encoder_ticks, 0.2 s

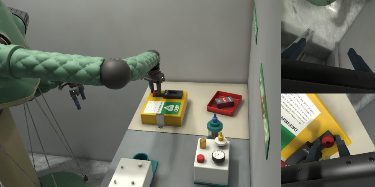R joints 84 25 -107 94 -97 71 -150, 769 -3 893, 0 0 -100, -65 76 0, 38. L joints -28 7 -14 144 2 -107 7, 328 156 808, 12 -8 -99, 18 98 -6, 110. Torso joints 781. Camera 614 -1439 1774, 4 85 -52, 99 -12 -12
3006,2329,834,3113,943,2860,345,38,1725,2132,1884,3686,2075,836,2123,110,781

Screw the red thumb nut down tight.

3000,2330,842,3113,939,2865,497,0,1725,2132,1884,3687,2075,836,2123,110,781
